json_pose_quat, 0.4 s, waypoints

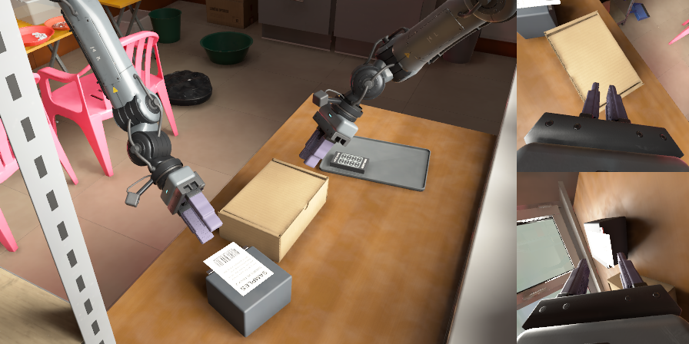R 219 -38 113, 45 74 -50, -26 -43 -87, 53. L -38 108 135, 33 -49 -81, -82 -57 0, 16. Base. Camera 851 242 761, -77 -22 -60, -27 96 -1
{"right": {"position": [0.219, -0.038, 0.113], "rotation": [0.483, -0.834, 0.231, -0.134], "gripper": 0.053}, "left": {"position": [-0.038, 0.108, 0.135], "rotation": [0.144, 0.841, -0.443, 0.274], "gripper": 0.016}, "base": [0.000, 0.000, 0.000]}

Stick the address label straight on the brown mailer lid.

{"right": {"position": [0.239, -0.003, 0.089]}}
